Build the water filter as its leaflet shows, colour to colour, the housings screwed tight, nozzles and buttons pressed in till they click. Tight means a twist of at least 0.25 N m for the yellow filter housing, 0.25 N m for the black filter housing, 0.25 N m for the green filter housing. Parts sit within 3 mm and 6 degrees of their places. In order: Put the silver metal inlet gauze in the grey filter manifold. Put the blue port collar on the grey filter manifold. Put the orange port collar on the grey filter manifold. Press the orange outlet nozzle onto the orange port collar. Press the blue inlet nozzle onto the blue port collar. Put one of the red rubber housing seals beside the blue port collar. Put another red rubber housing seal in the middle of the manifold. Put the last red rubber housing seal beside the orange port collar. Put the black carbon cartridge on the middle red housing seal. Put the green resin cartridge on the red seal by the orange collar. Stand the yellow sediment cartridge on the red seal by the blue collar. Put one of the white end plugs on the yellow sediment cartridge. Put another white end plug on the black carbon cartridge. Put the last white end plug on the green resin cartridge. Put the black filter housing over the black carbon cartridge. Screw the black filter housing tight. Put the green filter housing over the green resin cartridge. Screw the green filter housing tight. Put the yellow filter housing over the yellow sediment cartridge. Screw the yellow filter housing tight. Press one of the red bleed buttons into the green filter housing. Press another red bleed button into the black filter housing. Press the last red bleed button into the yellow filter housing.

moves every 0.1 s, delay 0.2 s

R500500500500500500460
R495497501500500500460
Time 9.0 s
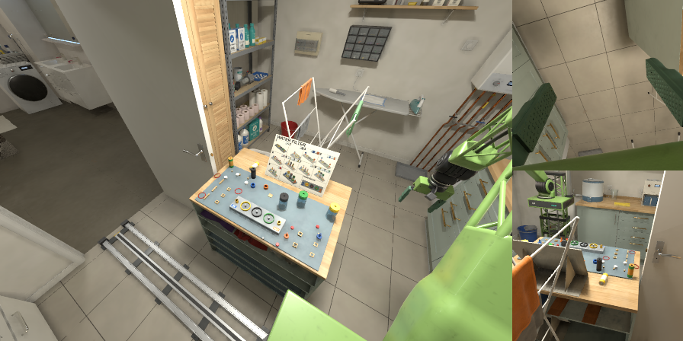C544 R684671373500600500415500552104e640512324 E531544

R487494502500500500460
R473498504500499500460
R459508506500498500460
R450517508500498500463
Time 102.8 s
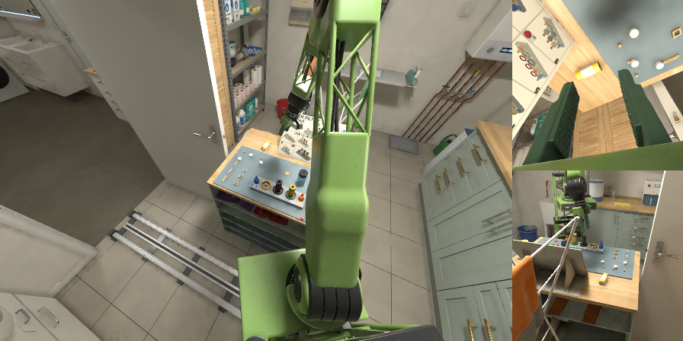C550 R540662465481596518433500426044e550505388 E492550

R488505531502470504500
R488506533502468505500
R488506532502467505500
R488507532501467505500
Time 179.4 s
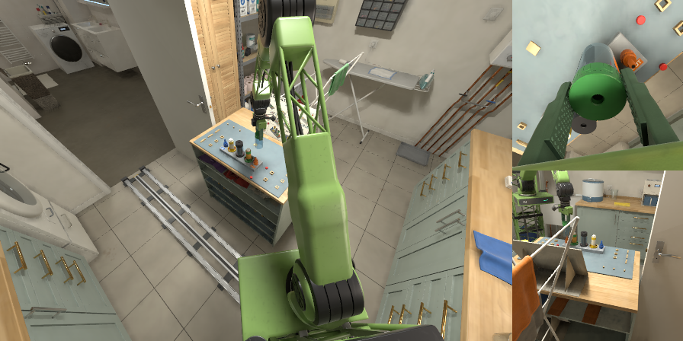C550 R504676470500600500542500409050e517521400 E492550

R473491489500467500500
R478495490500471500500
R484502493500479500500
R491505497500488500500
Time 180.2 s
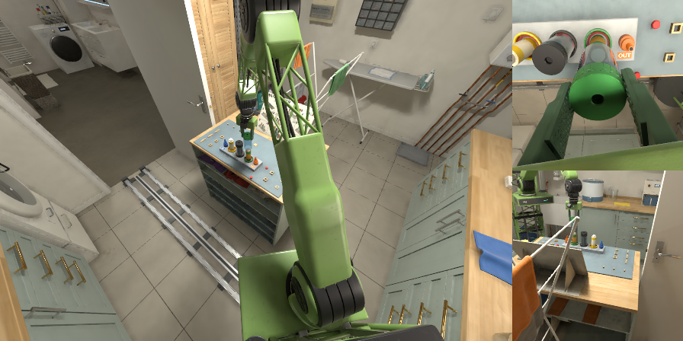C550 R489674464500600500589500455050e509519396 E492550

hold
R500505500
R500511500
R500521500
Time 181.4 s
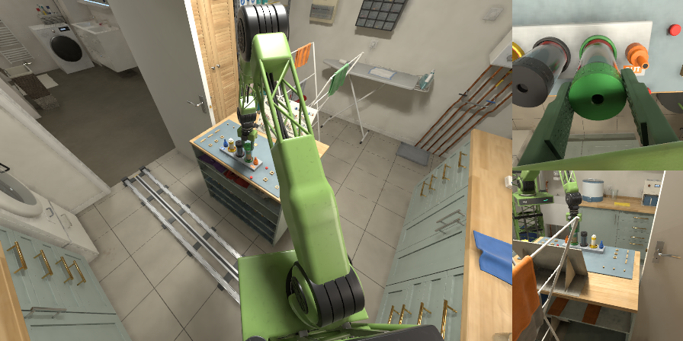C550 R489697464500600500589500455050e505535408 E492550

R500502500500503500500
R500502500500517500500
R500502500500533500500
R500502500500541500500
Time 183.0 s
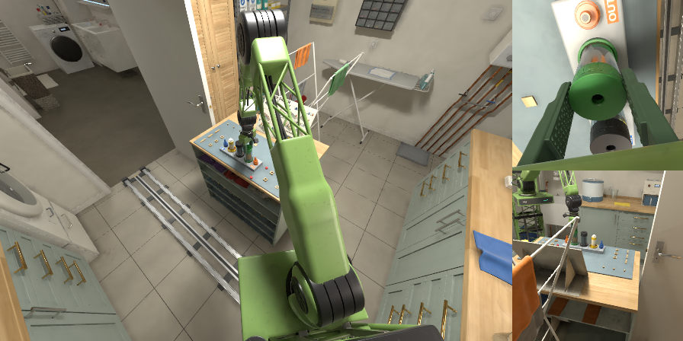C550 R489699464500600500429500430050e505535409 E492550

R500502500500543500500
R500502500500543500500
R500502500500543500500
R500502500500543500500
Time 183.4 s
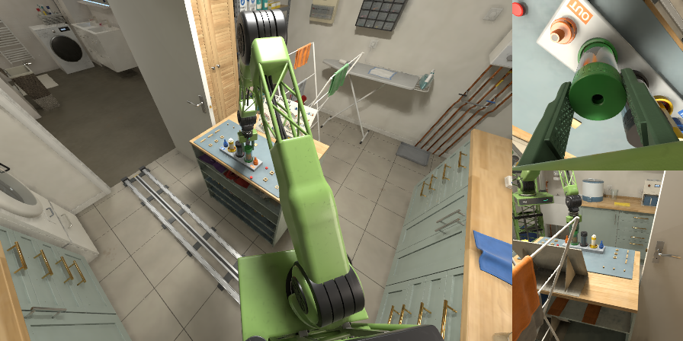C550 R489699464500600500401500485050e505535409 E492550

R500502500500542500500
R500502500500542500500
R500502500500543500500
R500502500500543500500
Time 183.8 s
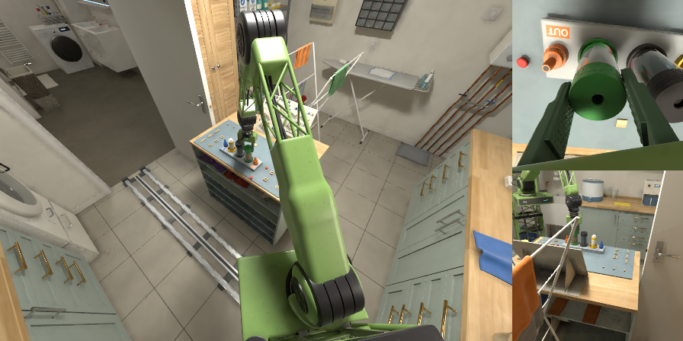C550 R489699464500600500411500546050e505535409 E492550

R501502500500543500500
R501502500500543500500
R500502500500543500500
R500502500500542500500
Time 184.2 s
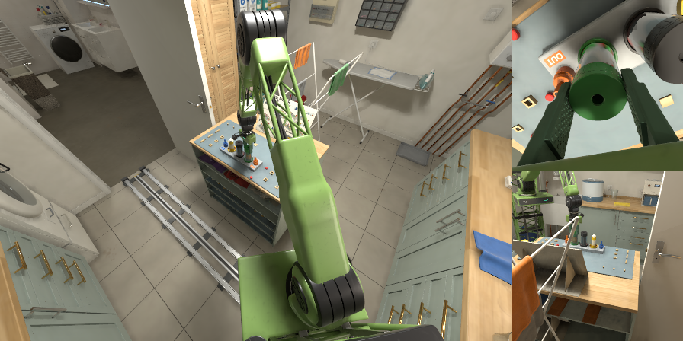C550 R489699464500600500463500593050e505535409 E492550

R500502500500542500500
R500502500500543500500
R500502500500540500500
R500502500500525500500
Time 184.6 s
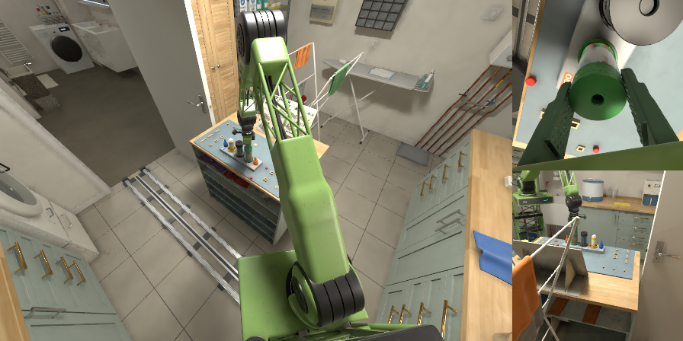C550 R489699464500600500524500597050e505536409 E492550

R500502500500510500500
hold
hold
R500502500500500500510
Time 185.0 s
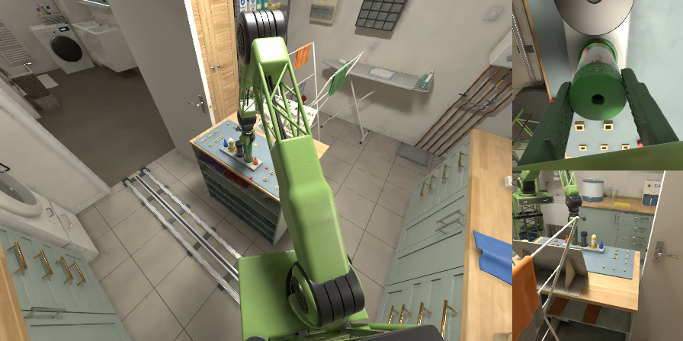C550 R489699464500600500545500589050e505536409 E492550

R500502500500500500507
hold
R500500500
R500499500500497500500
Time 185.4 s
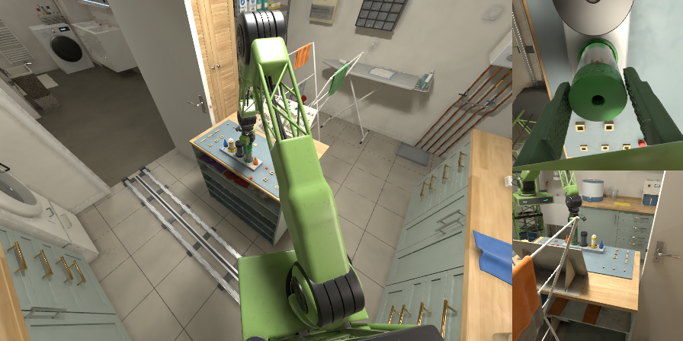C550 R489700464500600500545500589057e505536409 E492550

R500499500500482500500
R500498500500467500500
R500498500500460500500
R500499500500458500500
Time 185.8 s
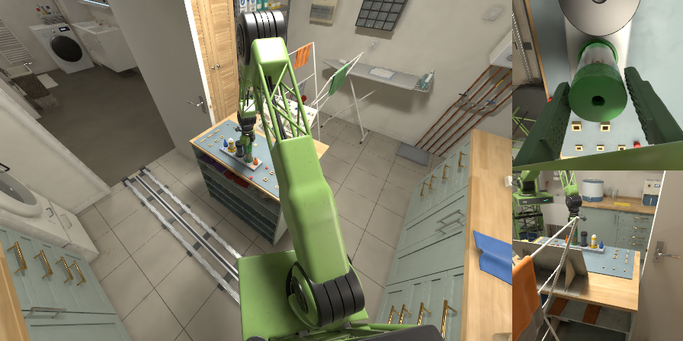C550 R489700464500600500529500596057e505536409 E492550

R500500500500458500500
R500500500500458500500
R500500500500458500500
R500500500500458500500
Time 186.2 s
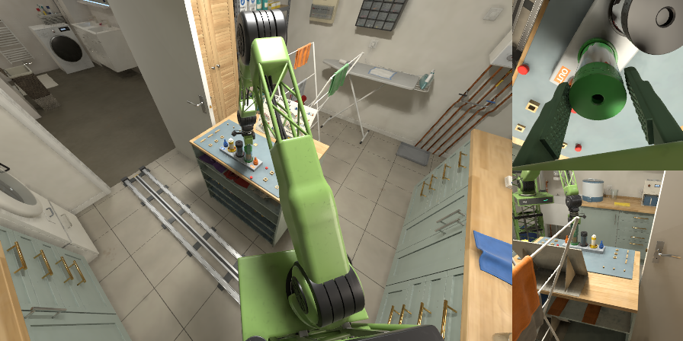C550 R489699464500600500460500592057e505535409 E492550

R500500500500458500500
R500500500500458500500
R500500500500458500500
R500500500500458500500
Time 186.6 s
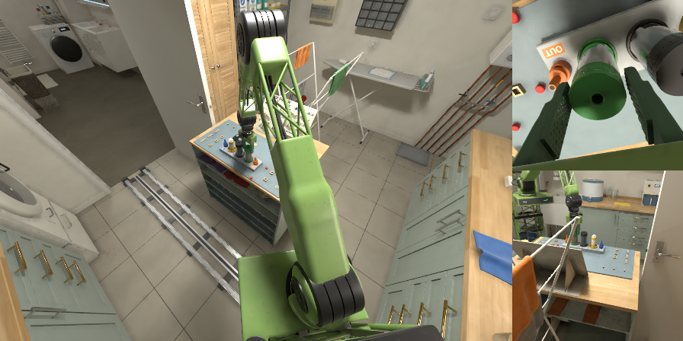C550 R489699464500600500418500557057e505535409 E492550

R500500500500459500500
R500500500500459500500
R500500500500458500500
R500500500500458500500
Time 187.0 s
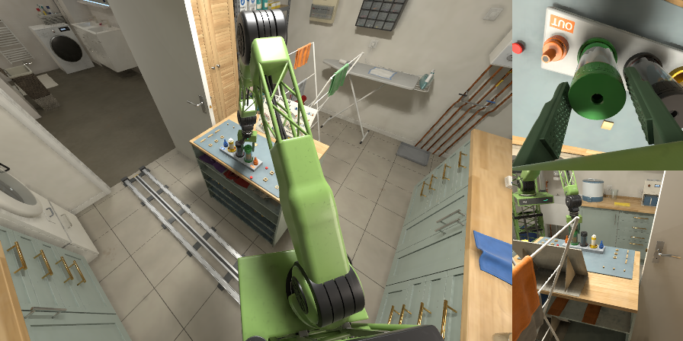C550 R489699464500600500400500498057e505535409 E492550

R500500500500458500500
R500500500500458500500
R500500500500458500500
R500501500500458500500
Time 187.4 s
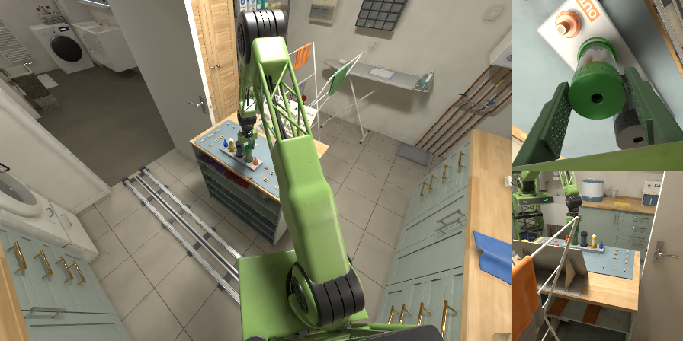C550 R489699464500600500425500434057e505535409 E492550

R500501500500458500500
R500500501500458500500
R500499500500458500500
R500500500500458500500
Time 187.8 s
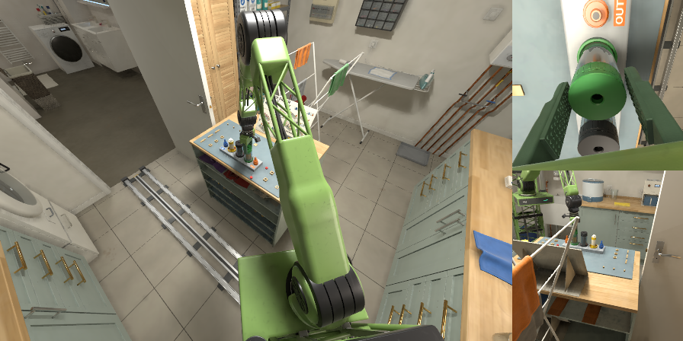C550 R489699464500600500471500404057e505536409 E492550

R500500500500458500500
R500500500500458500500
R500500500500458500500
R500500500501458500500
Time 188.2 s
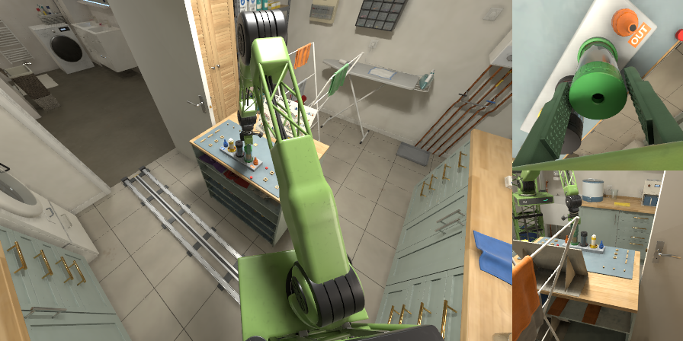C550 R489699464500600500540500408057e505536409 E492550

R500500500501459500500
R500500500500461500500
R500500500500475500500
hold
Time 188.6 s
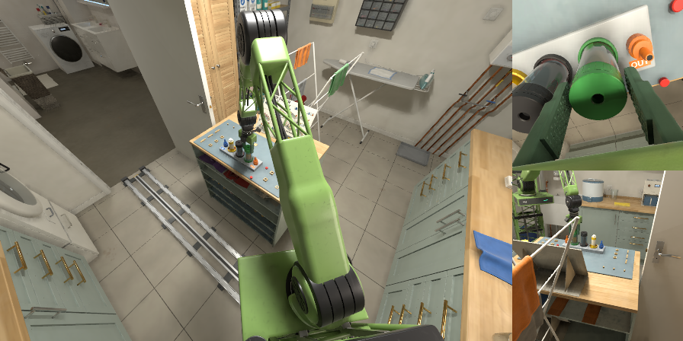C550 R489699464500600500582500442057e505535409 E492550

hold
hold
hold
hold
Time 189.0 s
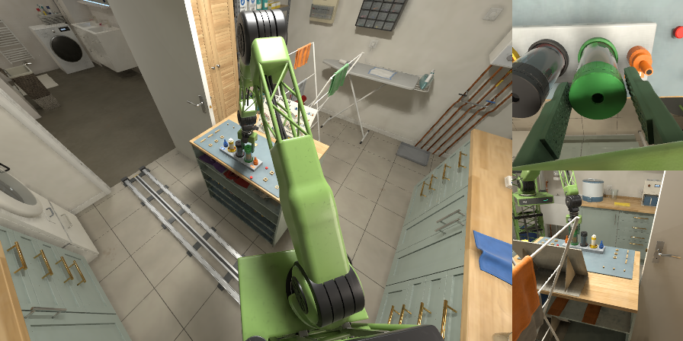C550 R489699464500600500589500455057e505535409 E492550

R500500500500500500460
R500500500500500500460
R500500500500500500460
R500500500500500500490
R500500500500500500490
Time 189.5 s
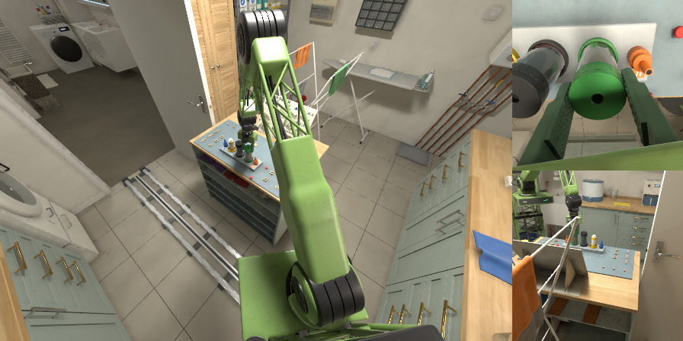C550 R489699464500600500589500455051e505535409 E492550

R500500500500500500490
R499500500500509500500
R499501500500526500500
R500501500500538500500
R500501500500542500500
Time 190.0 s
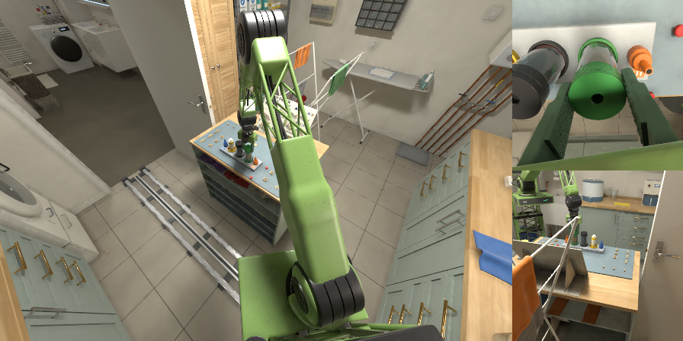C550 R489699464500600500584500446050e505535409 E492550

R500501500500542500500
R500501500500542500500
R500501500500542500500
R500501500500542500500
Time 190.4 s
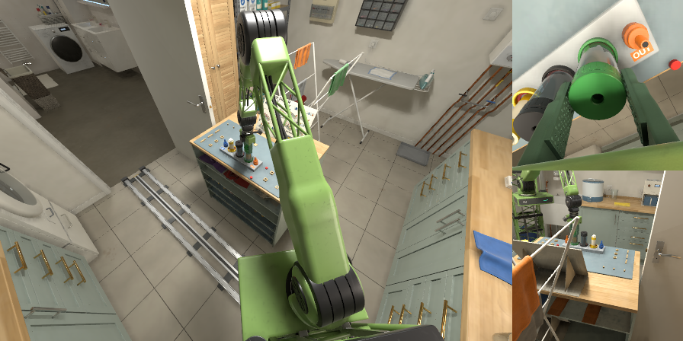C550 R489699464500600500537500407050e505535409 E492550

R500501500500542500500
R500502500500542500500
R500502500500542500500
R500502500500542500500
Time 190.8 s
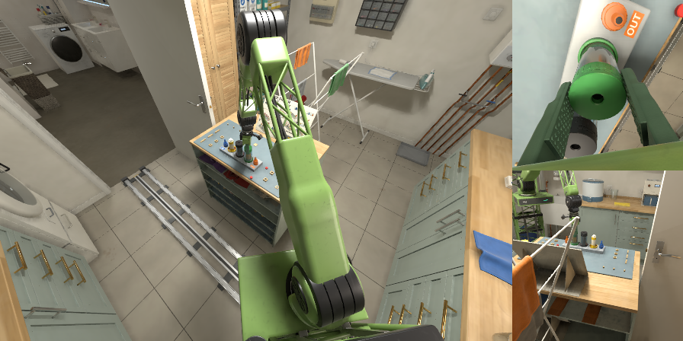C550 R489699464500600500476500403050e505536409 E492550

R500502500500542500500
R500502500500542500500
R500502500500542500500
R500502500500542500500
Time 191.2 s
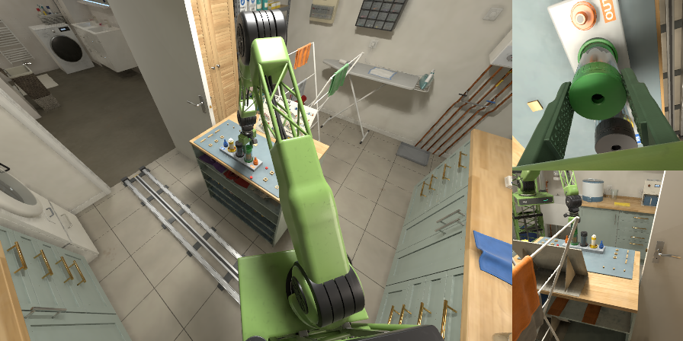C550 R489699464500600500423500436050e505536409 E492550

R500502500500542500500
R500502500500542500500
R500502500500542500500
R500502500500542500500
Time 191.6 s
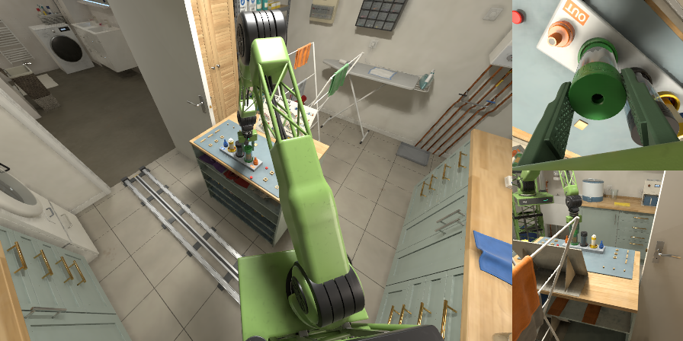C550 R489699464500600500400500493050e505536409 E492550

R500502500500542500500
R500502500500542500500
R500502500500542500500
R500502500500542500500
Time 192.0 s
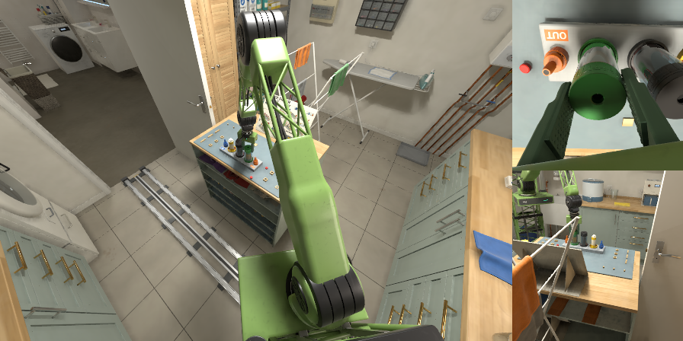C550 R489699464500600500415500553050e505536409 E492550

R500502500500542500500
R500502500500542500500
R500502500500542500500
R500502500500542500500
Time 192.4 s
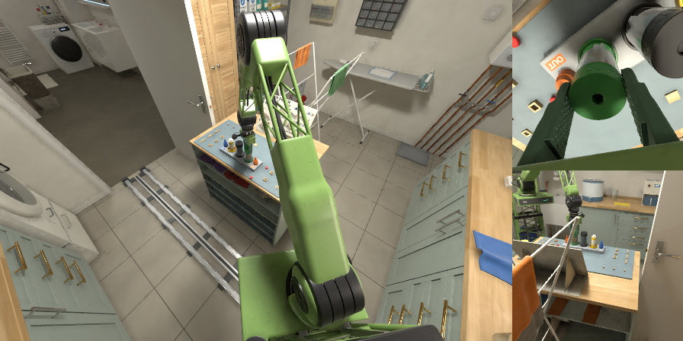C550 R489699464500600500463500593050e505536409 E492550

R500502500500542500500
R500503500500542500500
R500503500500533500500
R500502500500516500500
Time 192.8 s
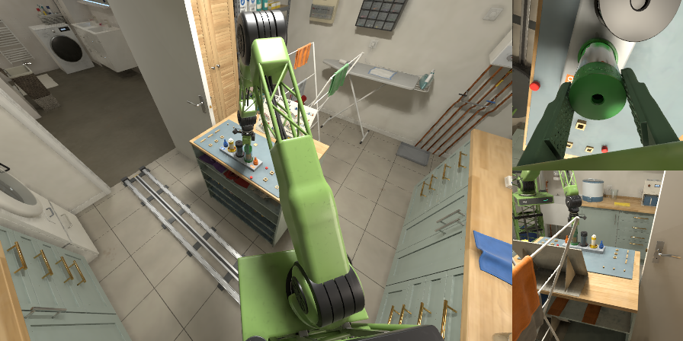C550 R489699464500600500525500597050e505536409 E492550

hold
hold
R500502500500500500510
R500502500500500500507
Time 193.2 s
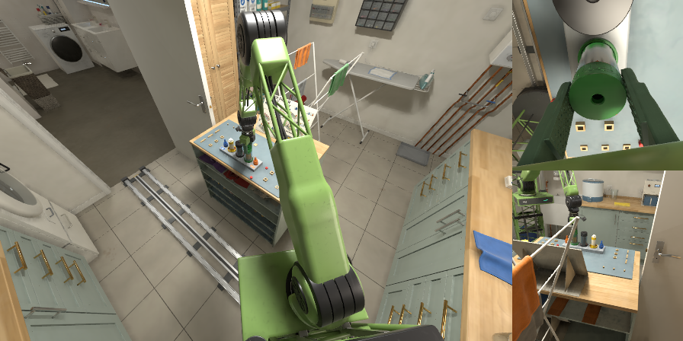C550 R489699464500600500545500589050e505536409 E492550

R500502500
hold
R500499500500497500500
R500498500500482500500
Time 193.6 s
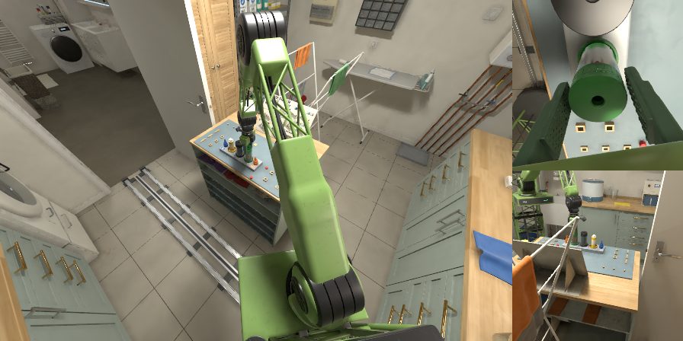C550 R489700464500600500546500589057e505536409 E492550

R500498500500466500500
R500498500500459500500
R500499500500458500500
R500500500500458500500
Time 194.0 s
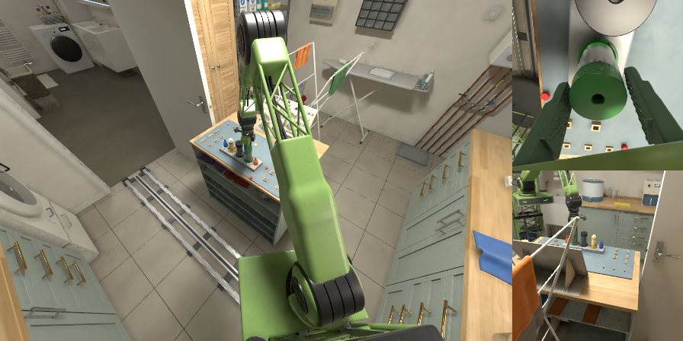C550 R489699464500600500514500599057e505536409 E492550

R500501500500458500500
R500501500500458500500
R500500500500459500500
R500499500500459500500
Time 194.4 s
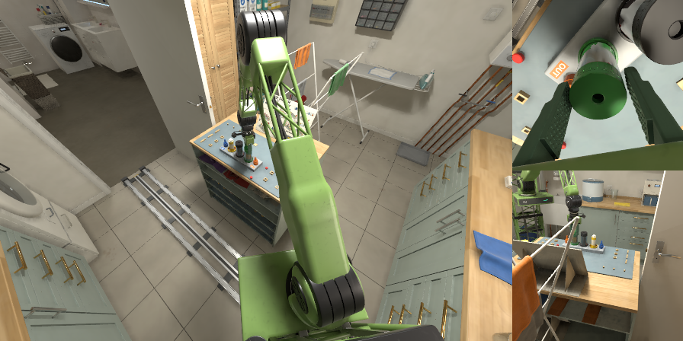C550 R489699464500600500453500588057e505536409 E492550

R500500500500458500500
R500500500500458500500
R500500500500458500500
R500500500500458500500
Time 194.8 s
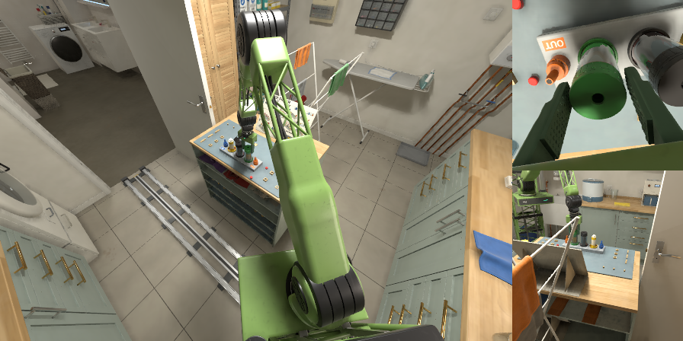C550 R489699464500600500407500537057e505536409 E492550

R500500500500458500500
R500500501500458500500
R500500501500458500500
R500500500500458500500
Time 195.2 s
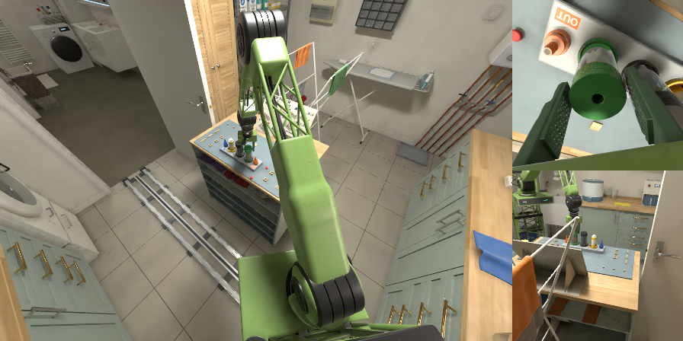C550 R489699464500600500403500475057e505536409 E492550

R500500500500458500500
R500500500500458500500
R500500500500458500500
R500500500500459500500
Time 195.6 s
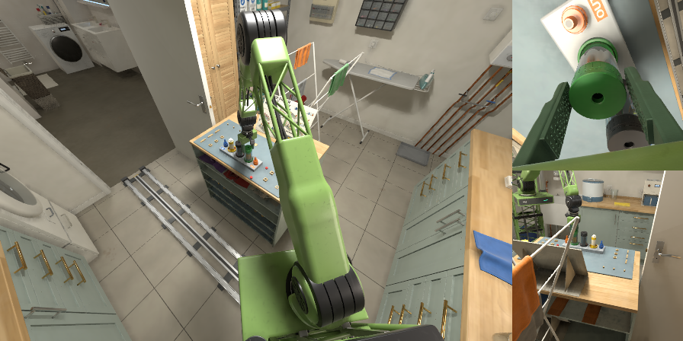C550 R489699464500600500431500428057e505536409 E492550

R500500500500459500500
R500500500500458500500
R500500500500458500500
R500500500500458500500
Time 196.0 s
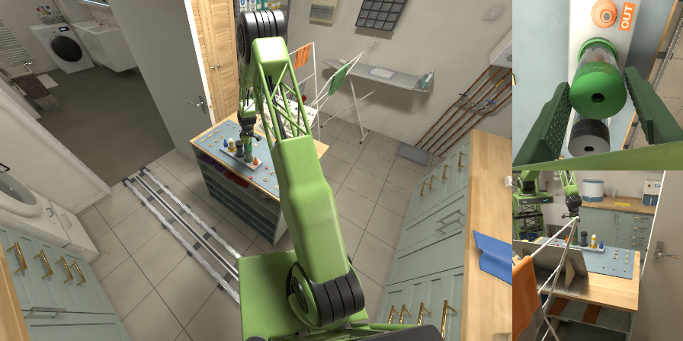C550 R489699464500600500494500400057e505536409 E492550

R500500500500458500500
R500500500500458500500
R500500500500458500500
R500500500500458500500
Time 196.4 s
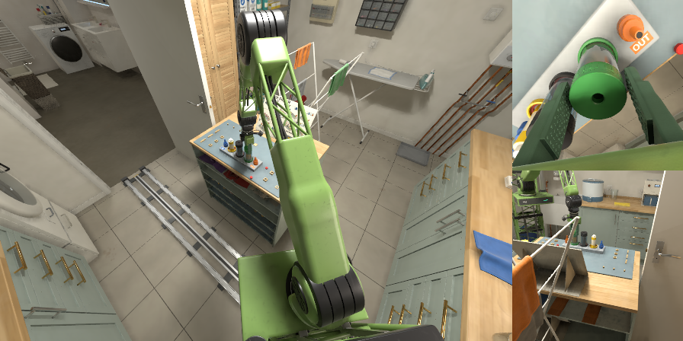C550 R489699464500600500547500412057e505536409 E492550

R499500500500461500500
R499500500500476500500
R500500500500491500500
hold
